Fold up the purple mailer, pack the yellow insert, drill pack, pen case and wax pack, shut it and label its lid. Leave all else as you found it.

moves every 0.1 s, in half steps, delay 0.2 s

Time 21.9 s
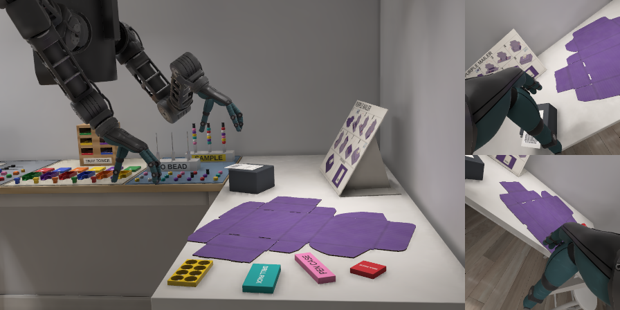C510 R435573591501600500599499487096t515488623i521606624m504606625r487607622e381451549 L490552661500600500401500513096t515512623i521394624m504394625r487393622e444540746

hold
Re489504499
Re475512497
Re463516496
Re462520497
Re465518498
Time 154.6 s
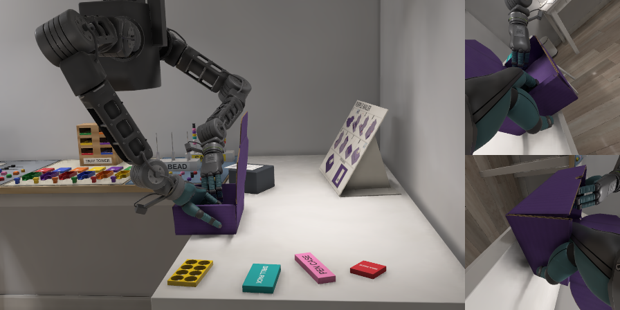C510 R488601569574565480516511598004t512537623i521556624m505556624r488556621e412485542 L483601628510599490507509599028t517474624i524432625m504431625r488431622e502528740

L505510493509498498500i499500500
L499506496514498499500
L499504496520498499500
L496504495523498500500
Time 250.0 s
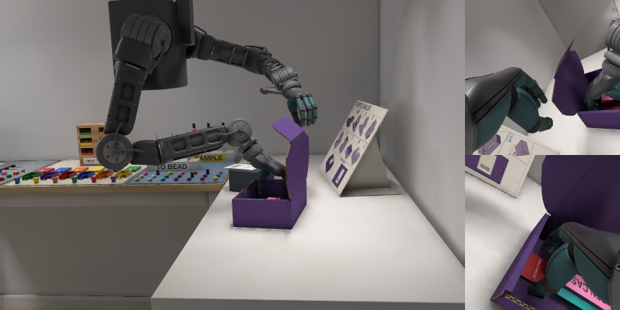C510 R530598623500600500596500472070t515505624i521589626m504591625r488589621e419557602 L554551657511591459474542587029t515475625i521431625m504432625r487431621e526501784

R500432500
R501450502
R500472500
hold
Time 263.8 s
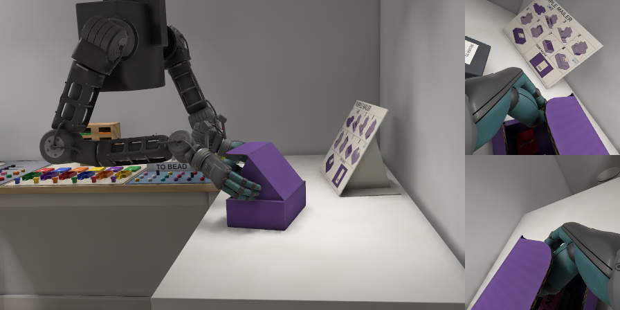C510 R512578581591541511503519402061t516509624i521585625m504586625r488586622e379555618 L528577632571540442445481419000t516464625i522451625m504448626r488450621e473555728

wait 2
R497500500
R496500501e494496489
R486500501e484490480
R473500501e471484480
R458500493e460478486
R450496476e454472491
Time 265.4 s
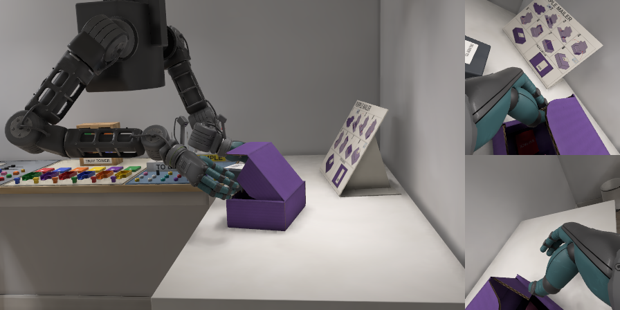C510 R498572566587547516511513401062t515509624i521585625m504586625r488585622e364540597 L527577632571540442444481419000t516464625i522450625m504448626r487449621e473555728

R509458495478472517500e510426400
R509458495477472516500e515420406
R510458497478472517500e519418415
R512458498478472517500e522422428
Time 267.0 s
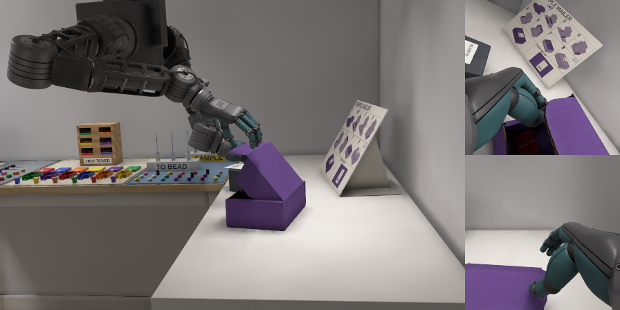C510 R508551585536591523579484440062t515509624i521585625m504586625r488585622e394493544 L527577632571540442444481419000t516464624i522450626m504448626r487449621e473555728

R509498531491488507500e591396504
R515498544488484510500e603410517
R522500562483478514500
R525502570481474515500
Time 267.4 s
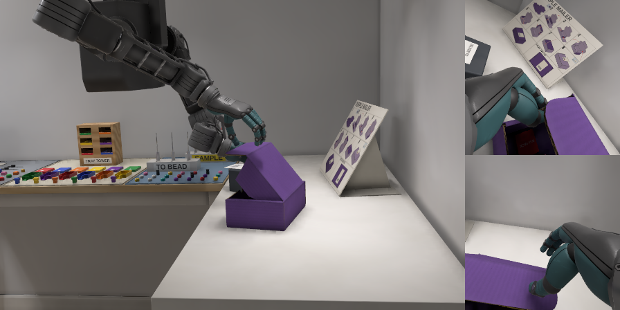C510 R510551591529594518584484449062t515509624i521585625m504586625r488585622e413469542 L527577632571540442444481419000t516463624i522450626m504448626r487449621e473555728

R524506568481474515500
R521514555486480511500
R518524542491488507500
R513528526
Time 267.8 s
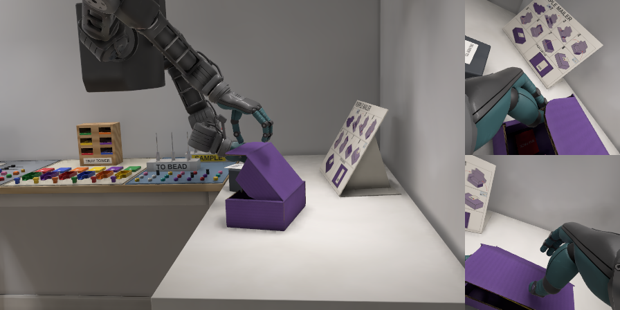C510 R514551603517598510593487465062t515509624i521585625m504586625r488585622e437455549 L527577632571540442444481419000t516463624i522450626m504448626r487449621e473555728

R508524514
R504514505
hold
Rt501500500
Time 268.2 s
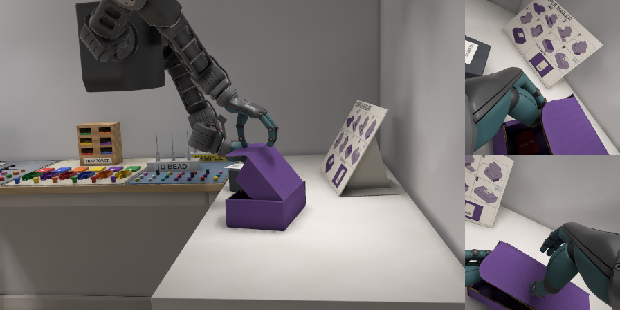C510 R517556610513599507595489470062t514508624i521585625m504586625r488585622e449454554 L527578632570540442444481419000t516463624i522450626m504448626r487449621e473555728

Rt502501500 Lt500481493i499506498m500506497
Rt502501501
Lt500488496i499503499m500504498r501502499
Lt500498500i500501500m501501500r500501500
Lt501502500i500498500m500498500r500498500
Lt501504500i500496501m500496500r500496500
Lt500507499i500490500m500490500r500494499
Lt499519499i501475499m501480499r500479500
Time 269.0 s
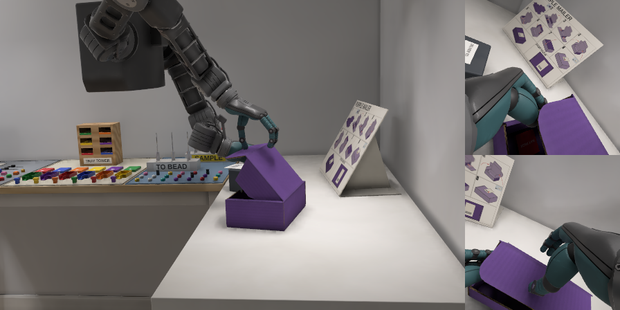C510 R517557610513599507595489470061t515509625i521585625m504586625r488585622e449455554 L527578632570540442444481419002t516465625i521450626m504447626r487449621e473555728

Lt499526500i500465498m501477500r500474501
Lt500517500i500476499
Lt500507500m500489500r500487500
hold
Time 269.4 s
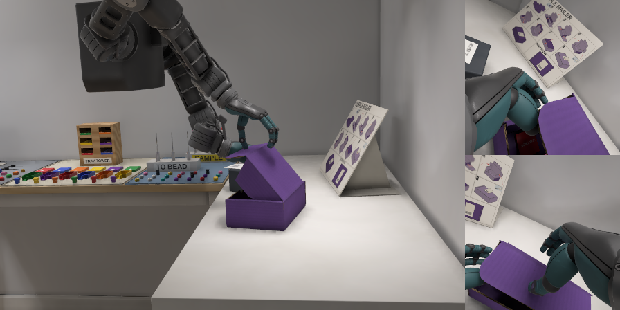C510 R517557610513599507595489470061t515509625i521585625m504586625r488585622e449455554 L527578632570541441444480420041t515483624i522426625m504427625r487429622e473555728

Rt500500499
hold
hold
hold
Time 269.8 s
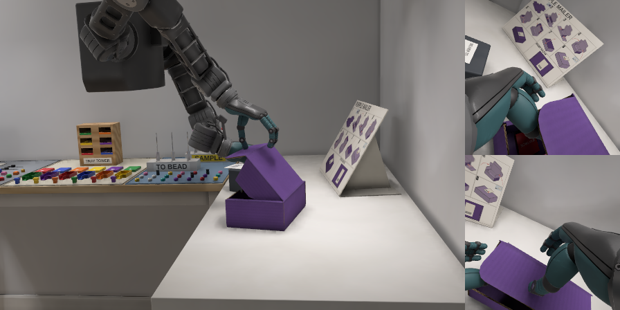C510 R517557610513599507595489470061t515509624i521585625m504586625r488585622e449455554 L527578632570541441444480420059t515490624i522416625m504417626r487416622e473555728

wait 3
L498500501e490504500
L492500506e478510502
Rt500500501 L479500512e469514509
L473502524
L473502542
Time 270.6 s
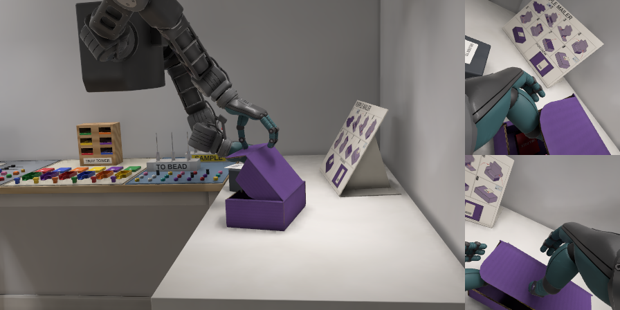C510 R517557610513599507595489470061t515509624i521585625m504586625r488585622e449455554 L527578633570541441444480420059t515490624i522416625m504416626r487416621e471556728

Rt499499500 L484500557
L503500564502502499500
L525498554504508499500
L543498532507518499500e541486557
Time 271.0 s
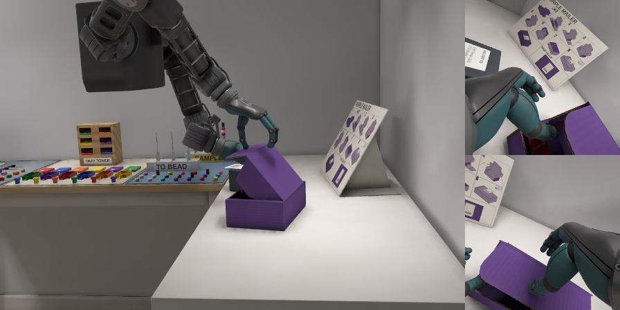C510 R517557610513599507595489470061t515509625i521585625m504586625r488585622e449455554 L522578640570541441444480420059t515490624i522416625m504416626r487416621e467558736

L556494506509526498500e563474544
L568494486513532497500e569468532
L571494477514536499500e562468522
L571494474514536499500e556468519
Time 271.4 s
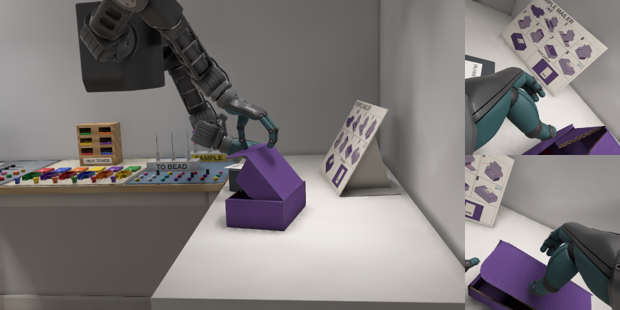C510 R517557610513599507595489470062t515509625i521585625m504586625r488585622e449455554 L529578647564543436435484425059t515490624i522416625m504416626r487416621e474556747

L571494474514536499500e555466515
L571494474513538497500e556464512
L572494471513538497500e556460509
L570494472514536499500e554456503
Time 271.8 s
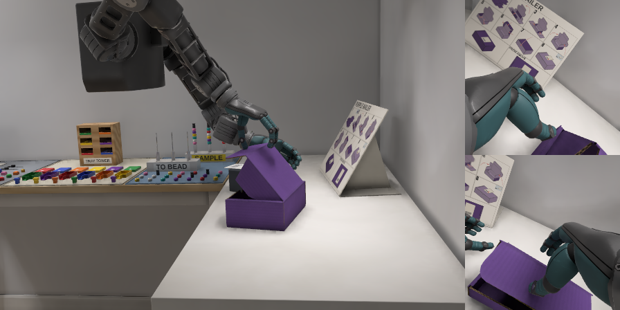C510 R517557610513599507595489470062t515508625i521585625m504586625r488585622e449455554 L543577641547549427419492442059t515490624i522416625m504416626r487416621e486549750

Rt501500500 L569494471514536499500e553454496
L562498471514536499500e549454494
L549506471514538499500e545456492
L532512472514538499500e540460489
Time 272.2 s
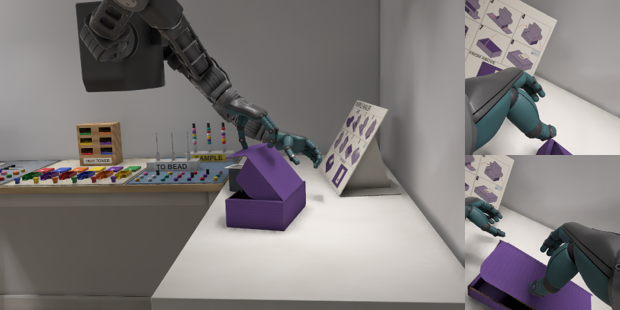C510 R517557610513599507595489470062t515508625i521585625m504586625r488585622e449455554 L556576635529556422407497464059t515490624i522416625m504416626r487416621e497541751

Rt501501499 L519518472514536499500e536462484
L510522471514536499500e535460480
Rt500501500 L508522468514536499500e534456473
L506524469513536497500e535452467
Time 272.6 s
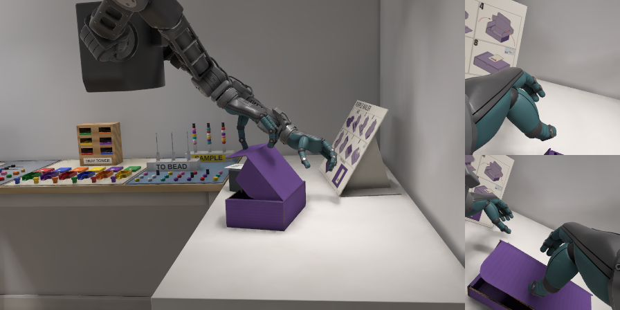C510 R517557610513599507595489470062t515508624i521585625m504586625r488585622e449455554 L563578630509563423401501489059t515490624i522416625m504416626r487416621e505533748

L505524468513536497500e536446458
L505526471514538499500e537434450
L506522469514536499500
L506520472514532499500
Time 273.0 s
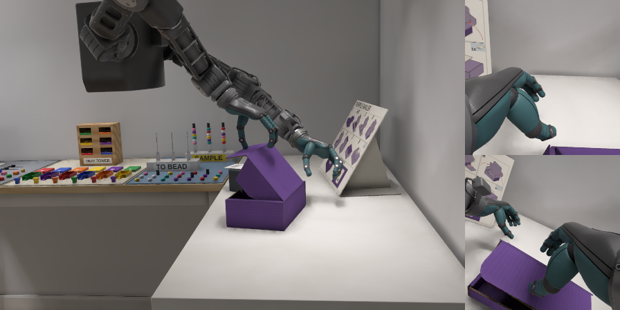C510 R517557610513599507595489470062t515509624i521585625m504586625r488585622e449455554 L563583624492570429401502514059t515490624i522416625m504416626r487416621e512524742

L502522473513528500500
L500520477510524500500
L500522477509520498500
L493524478506514498500
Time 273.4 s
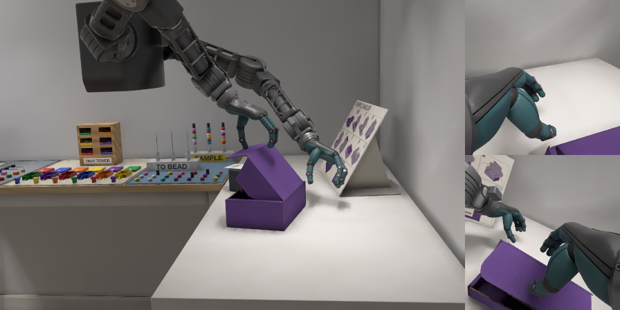C510 R517557610513599507595489470061t515509624i521585625m504586625r488585622e449455554 L563588618477576439407501537059t515490624i522416625m504416626r487416621e518509727

R500500500500498500500 L484524480504508499500e481502454
R500502500 L478526489
L484520493
L489512493
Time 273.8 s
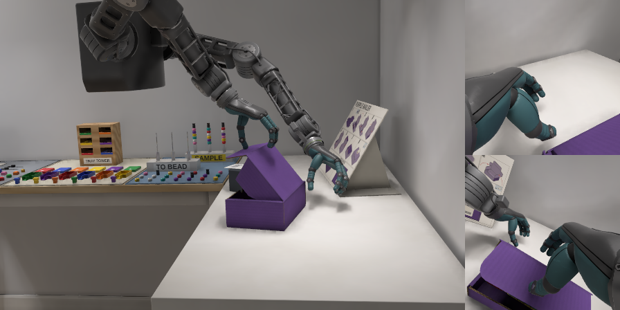C510 R517557610513599507595489470061t515509624i521585625m504586625r488585622e449455554 L563591614472578444411501546059t515490624i522416625m504416626r487416621e515501711

R500500500
hold
hold
hold
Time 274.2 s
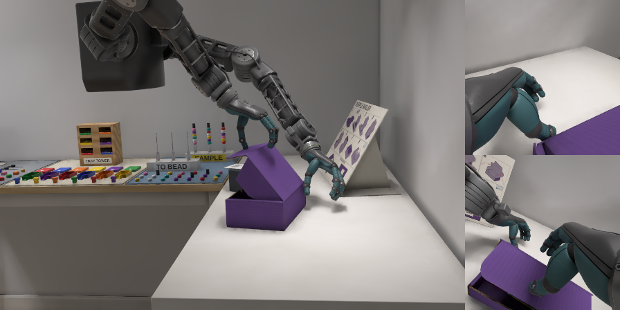C510 R517557610513599507595490471061t515509624i521585625m504586625r488585622e449455554 L560594612471579445412500547059t515490624i522416625m504416626r487416621e514503711

hold
L503488500
L503472500
L500450503
Rt500499500 L491436507502502499500
Rt500499500 L470424514
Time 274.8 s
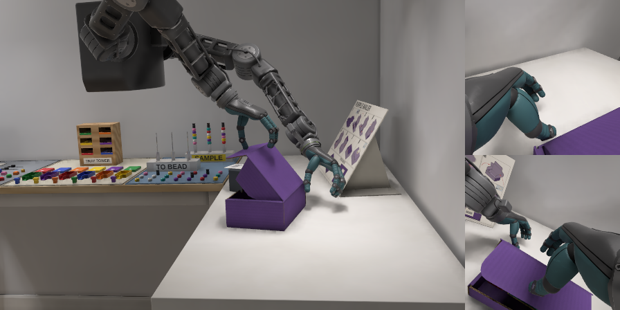C510 R517557610513599507595489471061t515509624i521585625m504586625r488585622e449455554 L560591612471579445412500547059t515490624i522416625m504416626r487416621e515501711

Rt500499501 L453420517e530460586
L438420522
L437424520
L441444519
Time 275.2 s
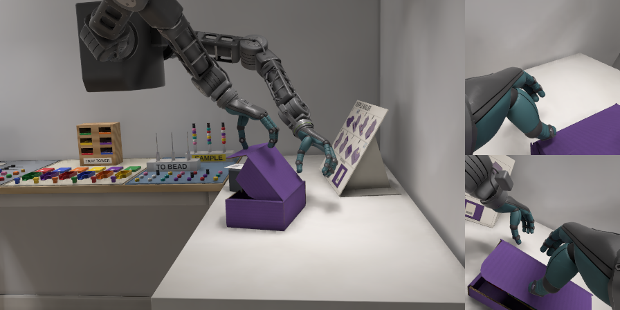C510 R517557610513599507595489471062t515509625i521585625m504586625r488585622e449455554 L554576615472579446412501547059t515490624i522416625m504416626r487416621e521493724

L451464516
L466486512
Rt500500499 L479498506
L490504503
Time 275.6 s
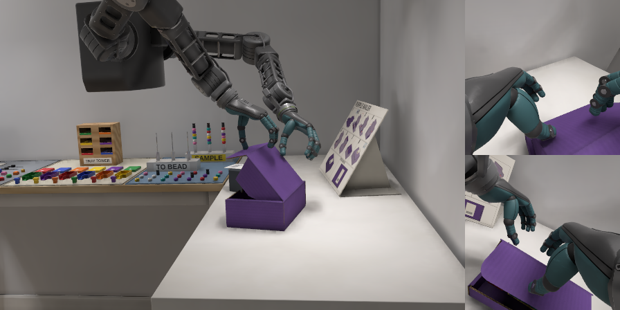C510 R517557610513599507595489471062t515509625i521585625m504586625r488585622e449455554 L543565618472579446412501547059t515490624i522416625m504416626r487416621e523490737

hold
Lt499503500
Lt499504500
Rt499501500
R500496497 Lt499505500
